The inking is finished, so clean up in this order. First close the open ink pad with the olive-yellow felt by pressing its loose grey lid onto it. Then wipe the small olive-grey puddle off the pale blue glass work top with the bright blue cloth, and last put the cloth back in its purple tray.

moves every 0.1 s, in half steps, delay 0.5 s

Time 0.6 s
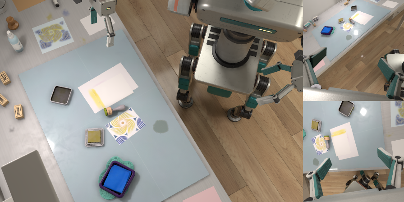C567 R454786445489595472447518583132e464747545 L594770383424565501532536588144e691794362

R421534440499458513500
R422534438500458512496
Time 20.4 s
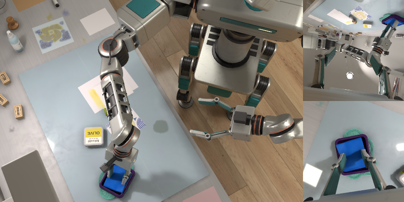C567 R471832320484593468411500545047e468783423 L542777358410534527471500404103e679779358

R500506500500500500497
hold
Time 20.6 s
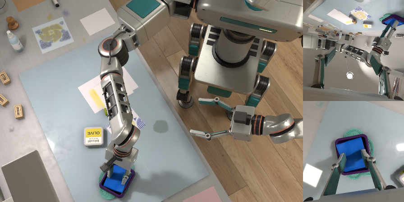C567 R471832320484593468411500545044e468783423 L542777358410534527471500404103e679779358

R500506500500500500490
hold
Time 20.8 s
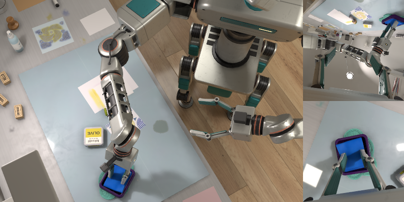C567 R471832320484593468411500545032e468783423 L542777358410534527471500404103e679779358

R497504501500500500497
hold
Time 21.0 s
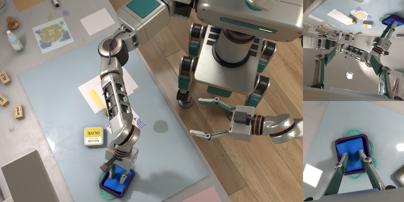C567 R471832320484593468411500545029e468783423 L542777358410534527471500404103e679779358

R497504501502500501491
R498506499
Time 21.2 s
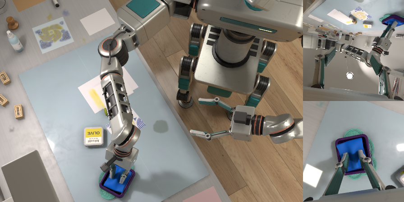C567 R471833320484593468411500545025e468783424 L542777358410534527471500404103e679779358

hold
hold
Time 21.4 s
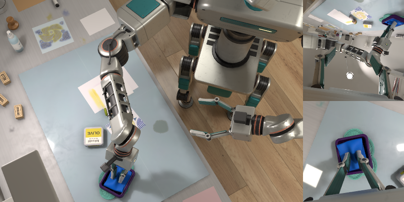C567 R471833320484593467411500545017e468783424 L542777358410534527471500404103e680779358

hold
R500504500501500498495
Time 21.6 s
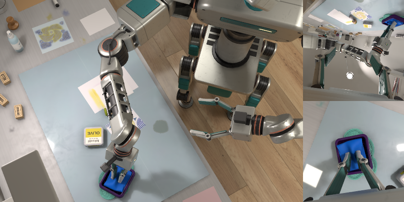C567 R471833320484593467411500545013e468783424 L542777358410534527471500404103e680779358

hold
hold
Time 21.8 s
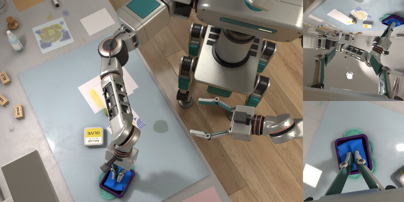C567 R471833320483593468411500545007e468783423 L542777358410534527471500404103e680779358

hold
hold
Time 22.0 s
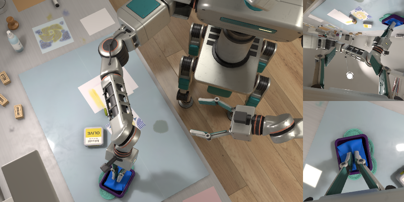C567 R471833320483593468411499545007e468783423 L542777358410534527471500404103e680779358

hold
R502480504
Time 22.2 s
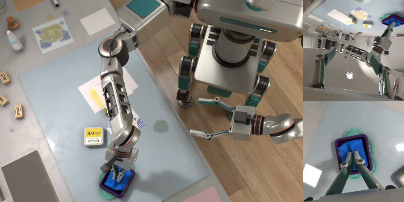C567 R471833320484593468411500545004e468783423 L542777358410534527471500404103e680779358

R504452509
R508414514
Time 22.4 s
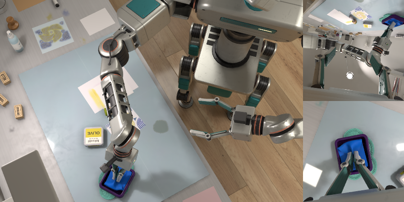C567 R471833320484593468411500545004e468783423 L542777358410534527471500404103e680779358

R511392520
R522388534
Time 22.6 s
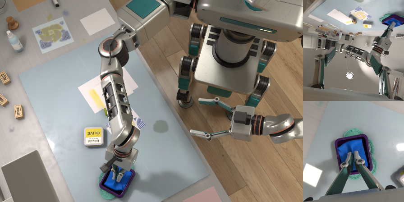C567 R471833320484593468411500545004e468783423 L542777358410534527471500404103e680779358

R534402550
R552428570503500499500
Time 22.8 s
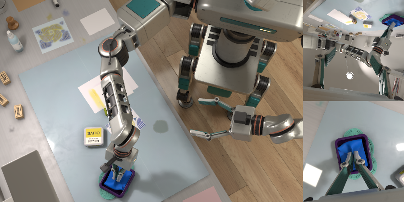C567 R471832320484593468411500545004e468783423 L542777358410534527471500404103e680779358

R566456585504500498500
R577484594
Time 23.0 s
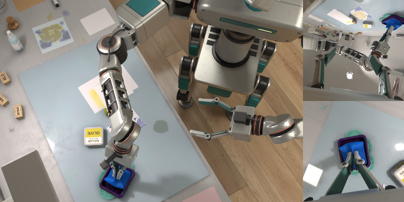C567 R472823322484593468411500545004e467779424 L542777358410534527471500404103e680779358

R578500596506500497500
R580508598
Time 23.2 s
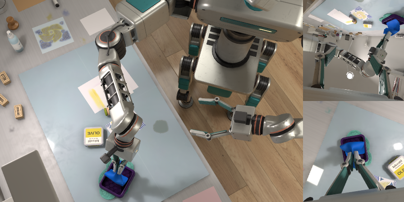C567 R474813325484593468411500545004e466773425 L542777358410534527471500404103e680779358

R581510599506500497500e482508522
R583510600506500497500
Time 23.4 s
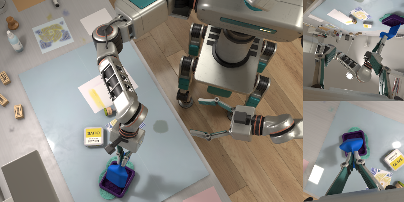C567 R478807331484593468411500545004e464769428 L542777358410534527471500404103e679779358

R581512599506500497500
R581510599506500497500
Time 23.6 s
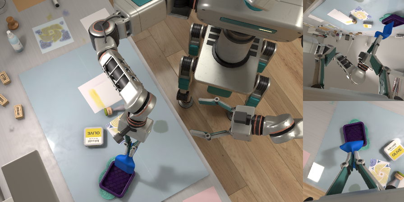C567 R487806341484594469411500545004e459768433 L542777358410534527471500404103e680779358

R581510599506500497500
R581510599506500497500
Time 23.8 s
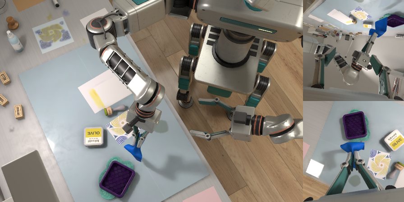C567 R492806348485594470411500545004e458768435 L542777358410534527471500404103e679779358

R581508596506500497500
R575508590
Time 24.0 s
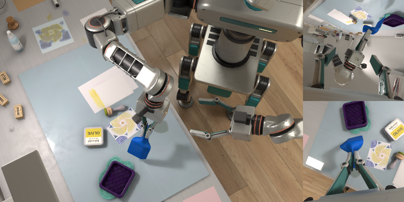C567 R499807356485594471411500545004e457769436 L542777358410534527471500404103e679779358

R565508580e510490487
R543506553504500498500e508488491
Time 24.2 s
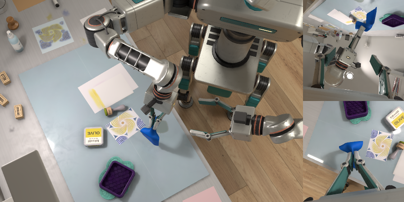C567 R508808367486595472411500545004e456769438 L542777358410534527471500404103e679779358

R522504527
R508502507
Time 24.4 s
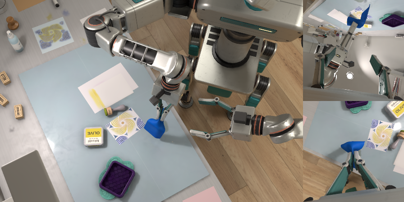C567 R514808373486595473411500545004e456769438 L542777358410534527471500404103e679779358

hold
hold
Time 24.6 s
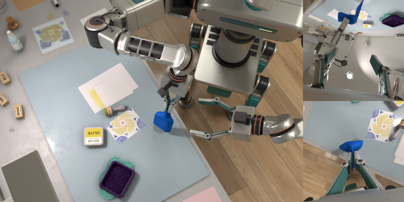C567 R520809381487596474411500545004e457769437 L542777358410534527471500404103e679779358

hold
hold
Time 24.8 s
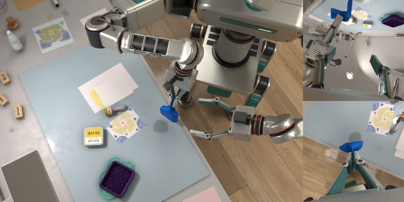C567 R524809386487596475411500545004e458767436 L542777358410534527471500404103e679779358

hold
hold
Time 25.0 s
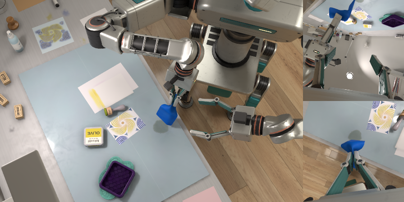C567 R524810386487596475411500545004e458767435 L542777358410534527471500404103e680779358

hold
hold
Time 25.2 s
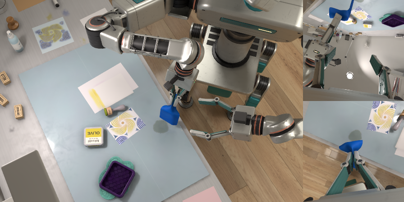C567 R524809386487596475411500545004e458767435 L542777358410534527471500404103e680779358

hold
hold
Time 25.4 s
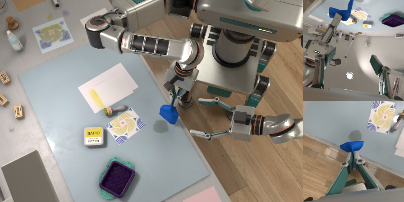C567 R524810386488596475411500545004e458767435 L542777358410534527471500404103e680779358

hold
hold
